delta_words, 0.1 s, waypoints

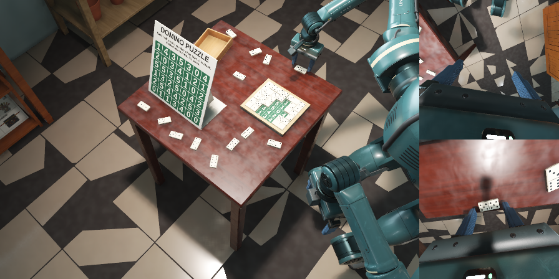R 313 1125 985, 0 100 0, -81 0 59, 58. L 239 920 325, 0 100 0, 18 0 -98, 110. Base. Camera 1879, -4 86 50, 100 4 0

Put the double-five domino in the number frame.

R down 15 near 1 L right 0 B500500500
